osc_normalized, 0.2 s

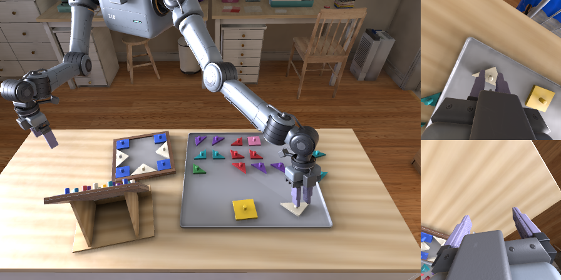R 580 -51 104, 0 0 -100, -16 -99 0, 94. L 390 866 61, 24 23 -94, 70 -72 0, 27. Camera 952 838 788, -64 -34 -69, -45 89 -1

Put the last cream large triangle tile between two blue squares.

[-0.001, -0.001, -0.025, 0.000, 0.000, 0.000, -1.00, -0.001, -0.002, -0.022, 0.000, 0.000, 0.000, 0.43]
